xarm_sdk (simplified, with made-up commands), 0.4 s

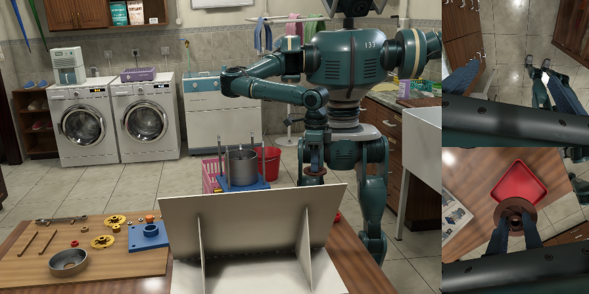R 465 -146 1003, -1 1 -100, -98 18 1, 23. L 395 406 1168, 0 0 -100, 0 -100 0, 110. Base. Camera 1600 -238 1463, -93 -16 -33, -15 99 -6
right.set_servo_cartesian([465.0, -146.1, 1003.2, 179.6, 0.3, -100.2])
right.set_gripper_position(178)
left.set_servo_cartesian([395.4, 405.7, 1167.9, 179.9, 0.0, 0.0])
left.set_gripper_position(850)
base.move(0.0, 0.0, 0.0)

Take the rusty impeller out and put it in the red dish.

right.set_servo_cartesian([465.5, -145.5, 921.8, 179.8, 0.4, -100.2])
right.set_gripper_position(0)
left.set_servo_cartesian([395.0, 405.5, 1168.2, 179.9, 0.0, 0.0])
base.move(0.0, -0.1, 0.0)
